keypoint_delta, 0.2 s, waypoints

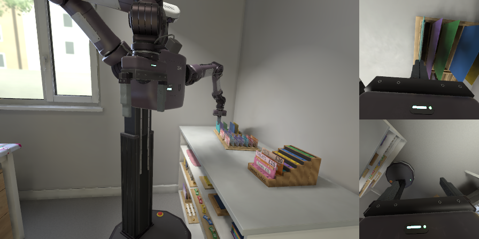R -83 63 443, 0 100 0, -55 0 -84, 110. L 363 320 1536, 0 100 0, 100 0 -2, 0. Base. Camera 1198, 1 19 98, 100 -4 0

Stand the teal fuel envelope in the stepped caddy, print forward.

R500500500 L500478499500499501500499501 B500500500
